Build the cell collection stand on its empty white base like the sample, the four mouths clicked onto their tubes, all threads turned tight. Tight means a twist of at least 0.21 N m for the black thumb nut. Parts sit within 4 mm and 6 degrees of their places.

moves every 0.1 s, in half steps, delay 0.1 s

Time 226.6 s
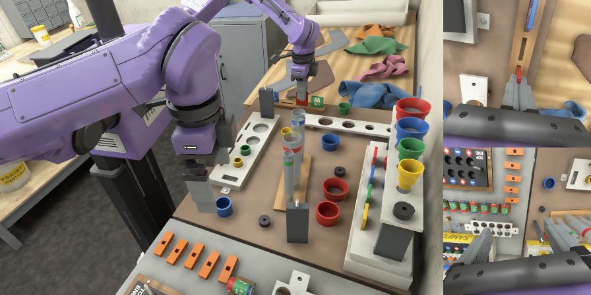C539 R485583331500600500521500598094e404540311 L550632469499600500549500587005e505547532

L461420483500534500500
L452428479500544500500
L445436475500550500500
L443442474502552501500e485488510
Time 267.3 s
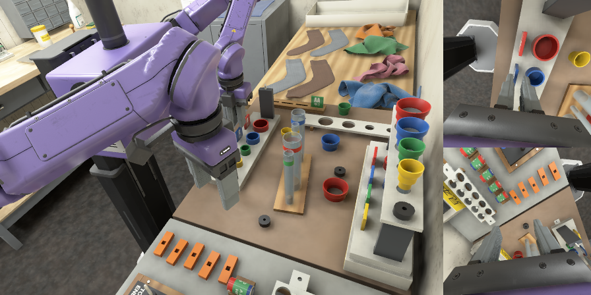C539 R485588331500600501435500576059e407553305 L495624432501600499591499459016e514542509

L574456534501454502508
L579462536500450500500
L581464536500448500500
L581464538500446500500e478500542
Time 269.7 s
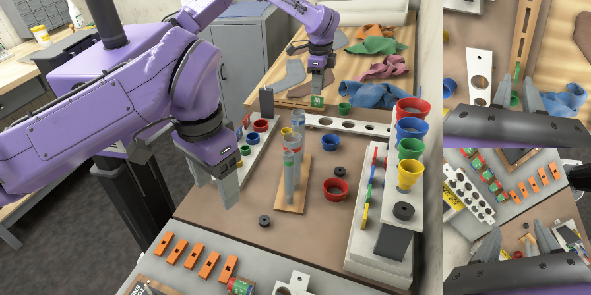C539 R485588331500600500435500576059e407553305 L562626463499600500549500587024e510547524

hold
L498524499501498498500
L499546498499496498500
L498558499
L500552500
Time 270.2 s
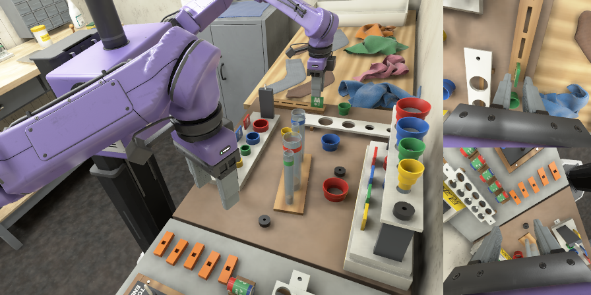C539 R485588331500600500435500576059e407553305 L561629463500600500548500588024e510547524

L500534500
hold
hold
L500502500500500500476
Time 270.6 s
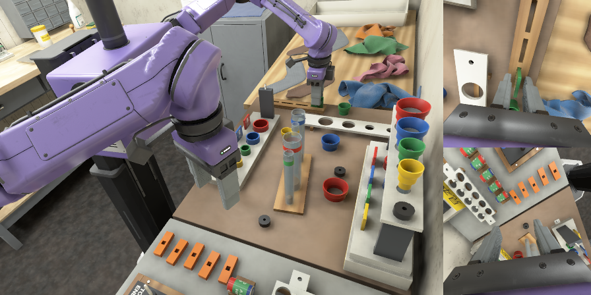C539 R485588331500600500435500576059e407553305 L561636462500600500547500588024e512550523

L500500500
hold
hold
hold
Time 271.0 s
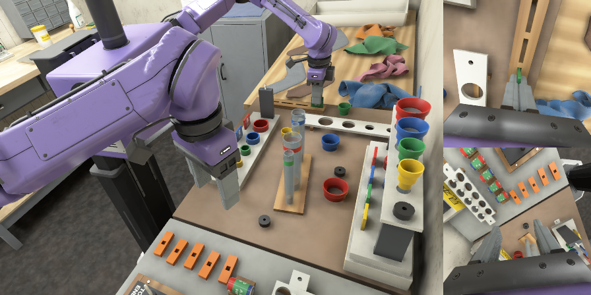C539 R485588331500600500435500576059e407553305 L561636462500600500547500588005e512550523

hold
L500480500
L498458499e492490508
L489442495500506500500
L476440487500514500500
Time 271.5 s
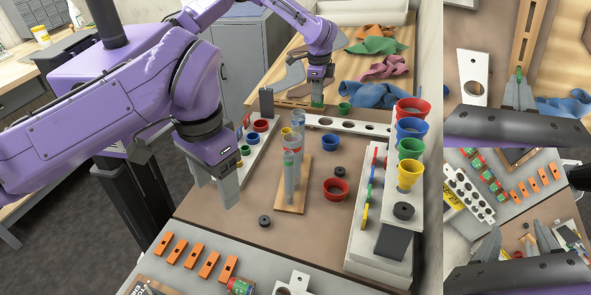C539 R485588331500600500435500576059e407553305 L561632462501600500547500588005e511549523

L455454474500526500500
L438470463500536500500
L423484455502544501500
L418490451502550501500e498494499
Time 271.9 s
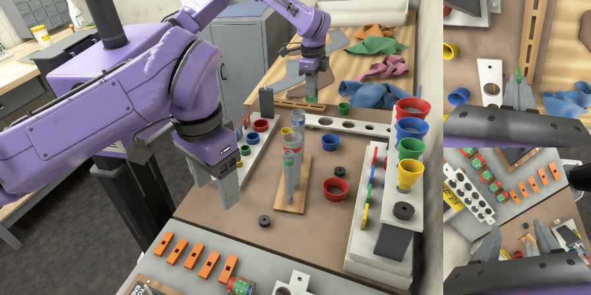C539 R485588331500600500435500576059e407553305 L554625458501600499560500580005e509546525

L418492451500550500500
L417494453499550502500
L417494453499550502500
L416494451499550502500
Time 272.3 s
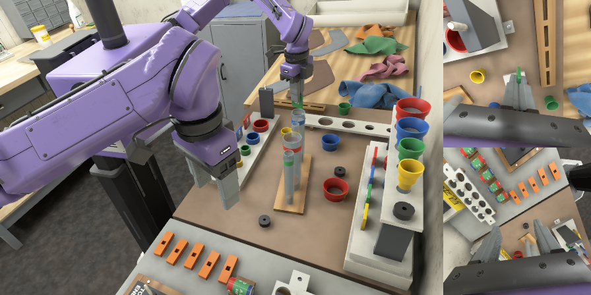C539 R485588331500600500435500576059e407553305 L541624450501600500580499561005e509544524

L416494451500550500500
L416494451500550500500e508492477
L416494451499550502500
L416494451499550502500
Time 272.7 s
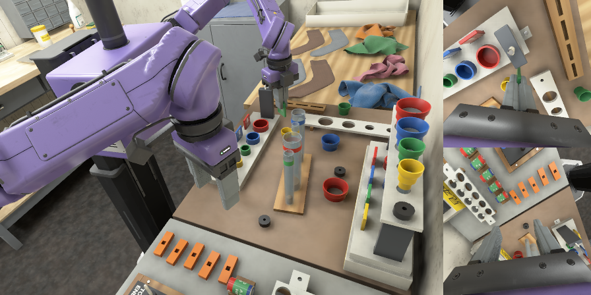C539 R485588331500600500435500576059e407553305 L527623442501600500593499536005e509542521

L416494451499550502500
L416494451499550502500
L416494451498550501500e512492456
L416494451498550501500e513494452
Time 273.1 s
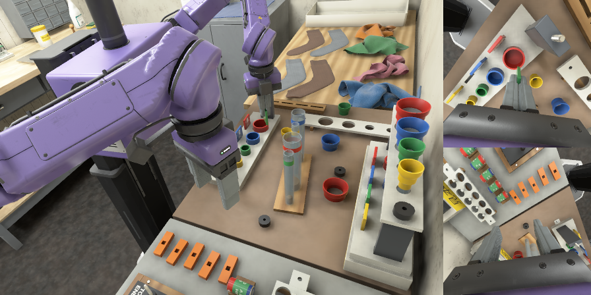C539 R485588331500600500435500576059e407553305 L514622434500600500600500508005e511540515

L415494452498550499500e512496447
L415494452500550500500e512494441
L415494452500550500500
L420498452499548502500
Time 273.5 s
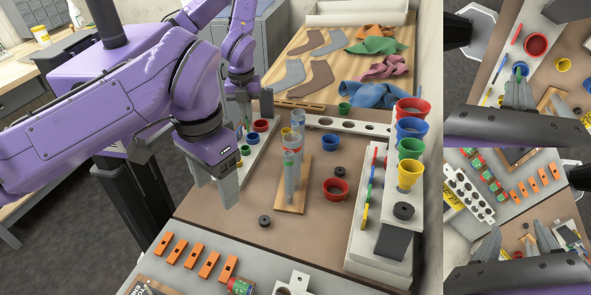C539 R485588331500600500435500576059e407553305 L500621426500600499598500480005e513539506

L428510458499542502500
L443522466499534502500
L462534479499522502500
L480540489
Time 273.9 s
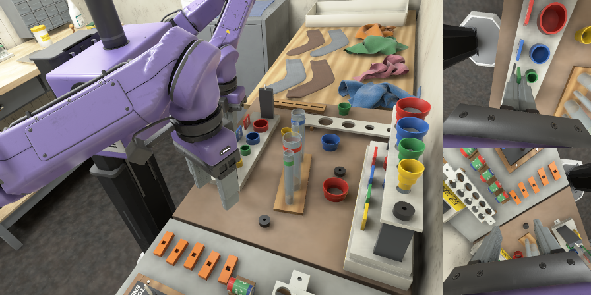C539 R485588331500600500435500576059e407553305 L489623419500600500591500458005e514538495

L491540495498504499500e513524483
L498536499498502499500
L499526502
hold
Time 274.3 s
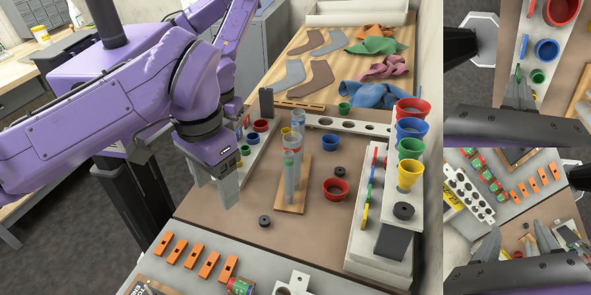C539 R485588331500600500435500576059e407553305 L487629418500600499589500455005e516542491

L500504500
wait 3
L500500500
L500502500502500499500
L500506500
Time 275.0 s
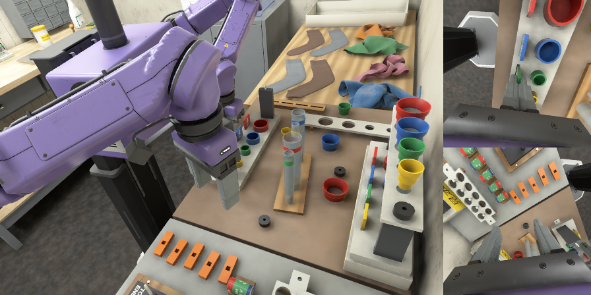C539 R485588331500600500435500576059e407553305 L487630418499600499589500455005e517543491

L500510500
L500512500
L499514502
L499514502
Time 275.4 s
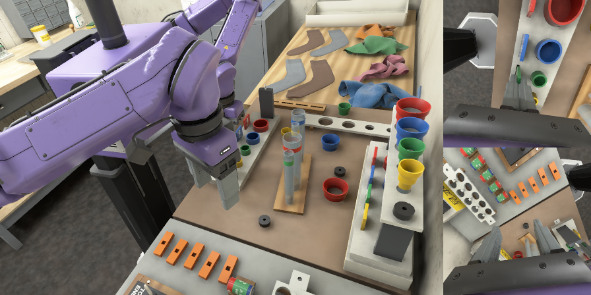C539 R485588331500600500435500576059e407553305 L487631418500600500589500454005e517543489

L499514502
L500518500
L501518498
L500514500
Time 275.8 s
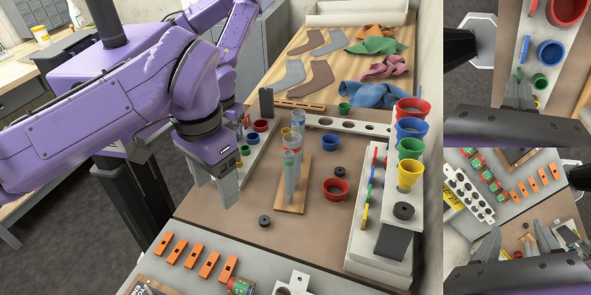C539 R485588331500600500435500576059e407553305 L487634419500600500589500454005e517544489

hold
hold
L500502500
hold
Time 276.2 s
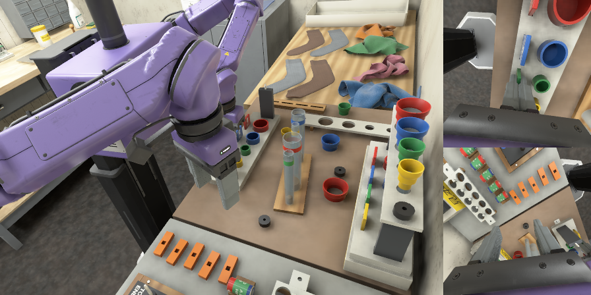C539 R485588331500600500435500576059e407553305 L487635419500600500589500454005e517544488

hold
L500500500500500500511
hold
hold
L500500500
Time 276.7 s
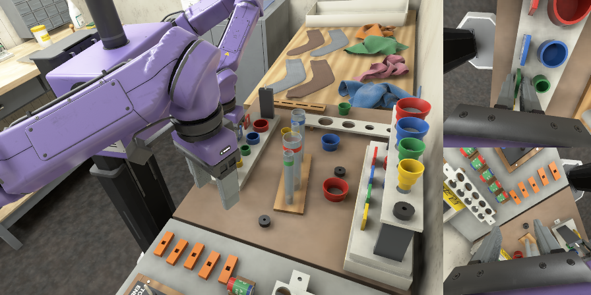C539 R485588331500600500435500576059e407553305 L487635419500600500589500454016e517544488

L500484500
L500454500e491480516
L508434500500496500500e487470525
L518428503500490500500e485470533
L540446505500480500500e488478536
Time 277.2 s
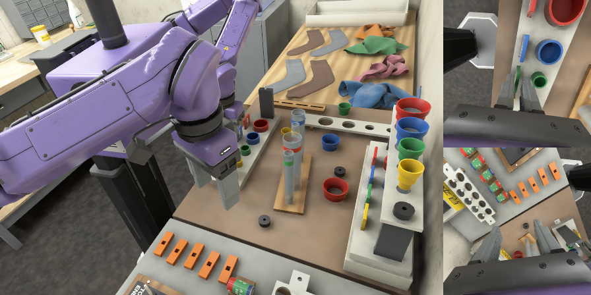C539 R485588331500600500435500576059e407553305 L487630419500600500589500455016e516542490

L566468507500468500500e494490540
L589488509500458500540e497500534
L603500511500452500540e500506531
L607504510500450500540e501508527
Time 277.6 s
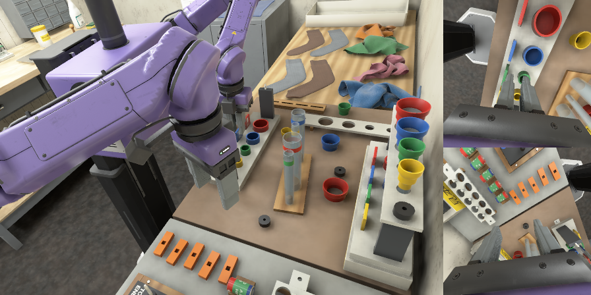C539 R485588331500600500435500576059e407553305 L496623419500600500595500469020e515539496

L605504511500450500518e502510523
L607504512500450500500e502508515
L607504512501450498500e502508507
L607504510501450498500e503508503
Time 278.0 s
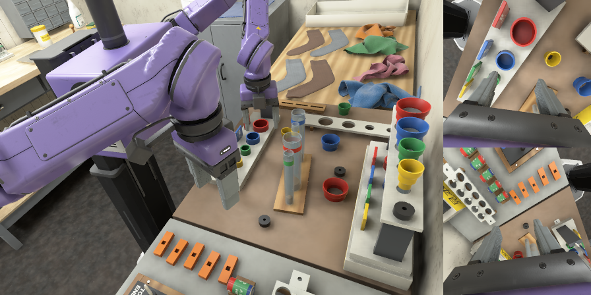C539 R485588331500600500435500576059e407553305 L513624421499600500600501496070e515541500

L607506510501450498500e504510499
L607504510500450500500e505510495
L607504512500450500500e506512491
L605504511500450500500e507512488
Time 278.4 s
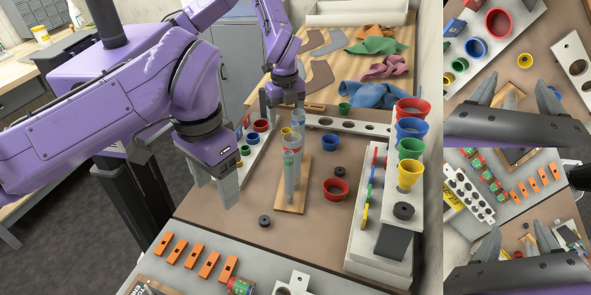C539 R485588331500600500435500576059e407553305 L531625423500600500597500525070e516542501

L605506511501450498500e509514482
L605504510501450498500e509514475
L605504510501450498500e510518472
L607504510501450498500
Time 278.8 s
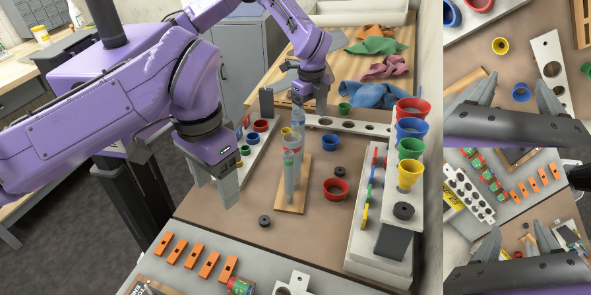C539 R485588331500600500435500576059e407552305 L548625425499600500586501551070e517545498

L607504510501450498500
L605506511501450498500
L603504509499450498500
L594512511499454498500
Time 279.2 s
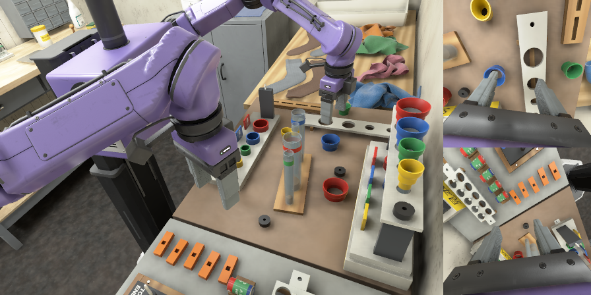C539 R485588331500600500435500576059e407553305 L565626426499600500568500573070e519548492

L579522507499462498500
L556536507500474500500
L532544502500486500500
L514540502e507530488
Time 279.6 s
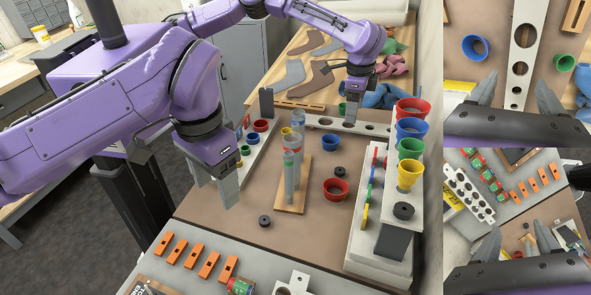C539 R485588331500600500435500576059e407553305 L579629428499600500550500587070e520554484

Le504518499
L500510500
hold
hold
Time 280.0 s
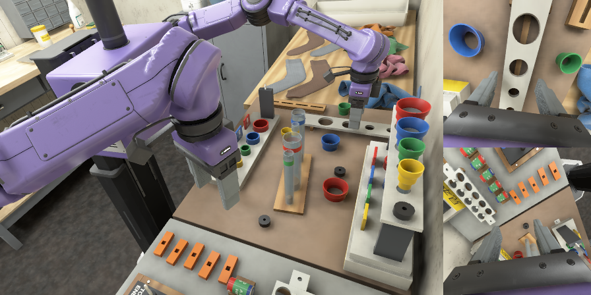C539 R485588331500600500435500576059e407553305 L581634428499600500548500588070e521558483

hold
L500518500501498498500
L500536500
L498546499
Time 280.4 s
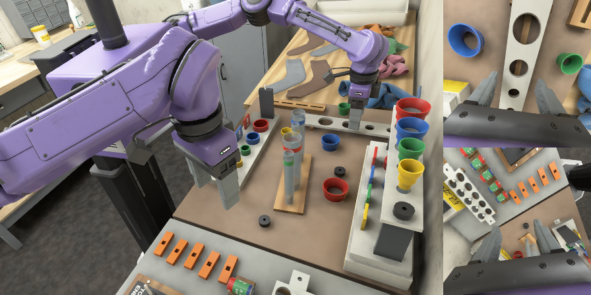C539 R485588331500600500435500576059e407553305 L581635428500600500547500588070e521558483

L500540500
L500526500
L500512500
hold
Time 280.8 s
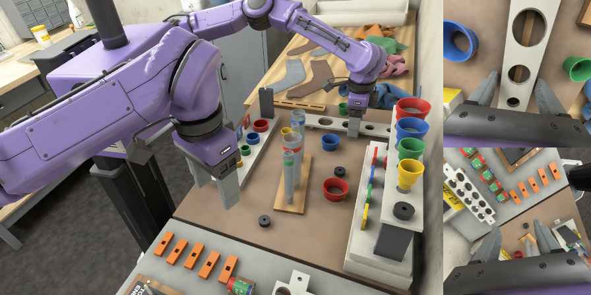C539 R485588331500600500435500576059e407553305 L581642428500600500547500588070e522561482

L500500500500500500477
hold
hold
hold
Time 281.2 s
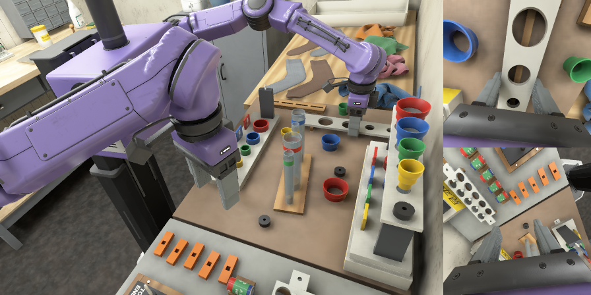C539 R485588331500600500435500576059e407553305 L581642428500600500547500588056e522561482

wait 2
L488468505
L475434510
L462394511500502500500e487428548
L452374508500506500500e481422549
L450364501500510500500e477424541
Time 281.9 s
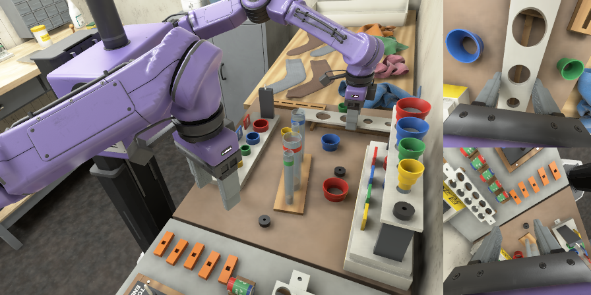C539 R485588331500600501435500576059e407553305 L578634429501600500547500588056e521555486

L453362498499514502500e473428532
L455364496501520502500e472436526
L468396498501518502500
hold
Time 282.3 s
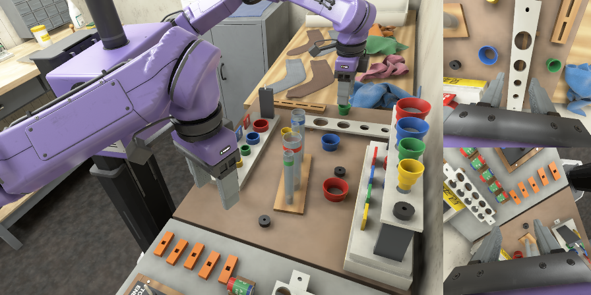C539 R485588331500600500435500576059e407553305 L570612429501600500553500585047e517543492

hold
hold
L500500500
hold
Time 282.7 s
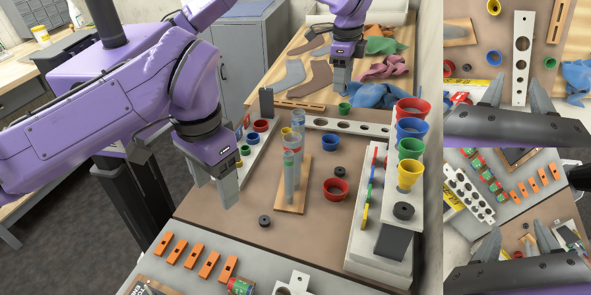C539 R485588331500600500435500576059e407552305 L568604429500600500557500582047e515540493

hold
L500500500500500500518
L500500500
hold
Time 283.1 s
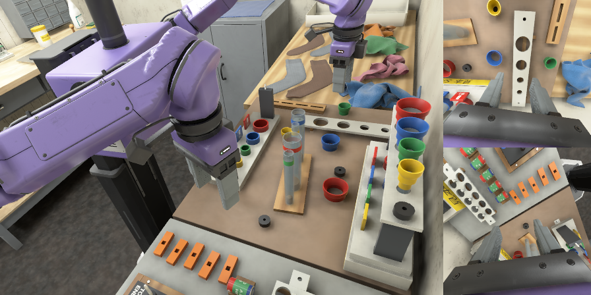C539 R485588331500600500435500576059e407552305 L568604429500600500557500582063e515540493

hold
L500496500500500500505
L500480500
L502468501
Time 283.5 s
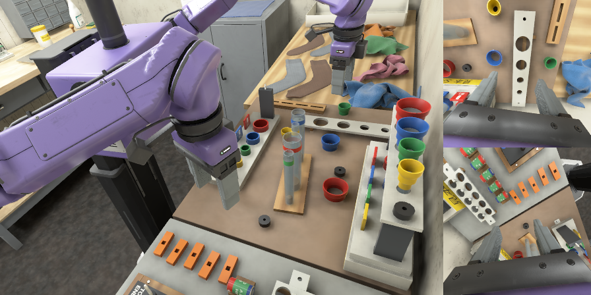C539 R485588331500600500435500576059e407552305 L568604429500600500557500582070e515540493

L506476500500496500500
L512502501500494500500
L521546499500490500500
L529584500500488500500
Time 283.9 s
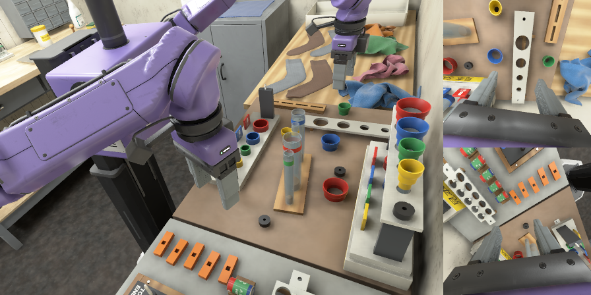C539 R485588331500600500435500576059e407552305 L569601428500600500556500583070e515539492

L533612499500484500500e526556480
L535622499500484500500
L529620500498486499500
L523610500498490499500
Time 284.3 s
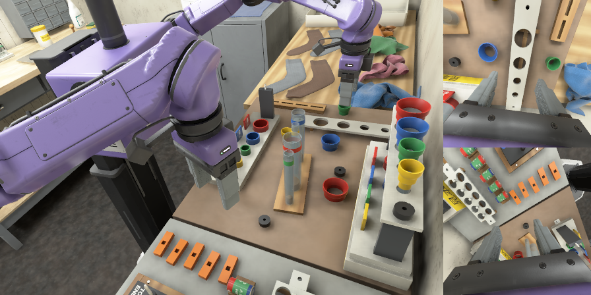C539 R485588331500600500435500576059e407552305 L574616428500600501549500587070e518546489

L513588499499494498500
L506562500
L502534501
hold
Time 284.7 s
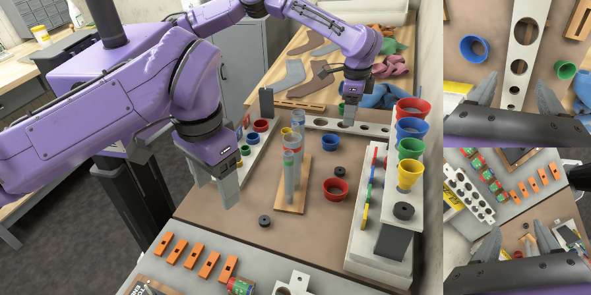C539 R485588331500600500435500576059e407552305 L577632428500600500545500589070e520554486

L500504500500500500500
L500502500
hold
hold
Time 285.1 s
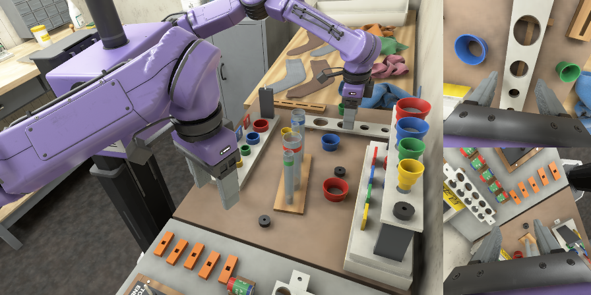C539 R485588331500600500435500576059e407552305 L577634428500600500545500589070e521554486

L502512501
L504532501
L504546501e507530496
L502548501
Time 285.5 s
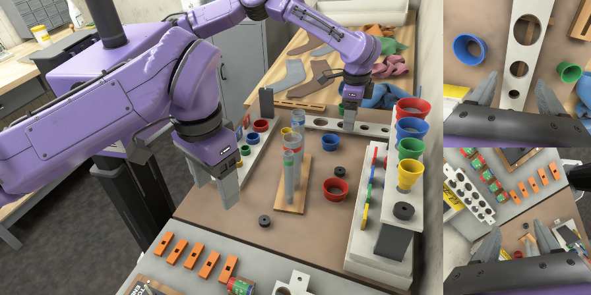C539 R485588331500600500435500576059e407552305 L577636428500600500545500589070e521555485

L500536500
hold
hold
L500502500500500500477
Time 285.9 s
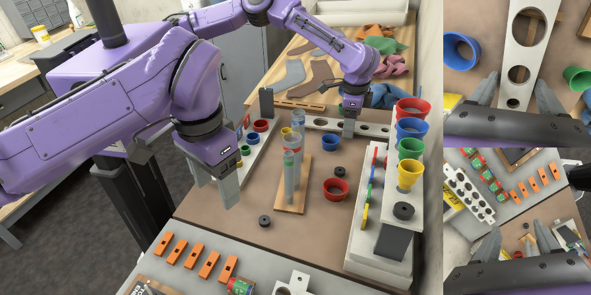C539 R485588331500600500435500576059e407552305 L577642428500600500545500589070e522559485

hold
hold
hold
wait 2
L498468499
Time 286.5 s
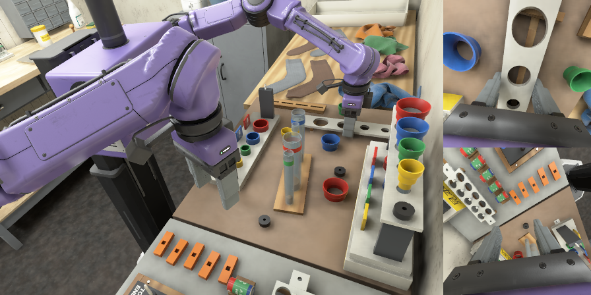C539 R485588331500600500435500576059e407552305 L577642428500600500545500589056e522559485

L496434501500502500500
L485394500500510500500
L471372499500516500500e482434528
L461360498500522500500e479432532
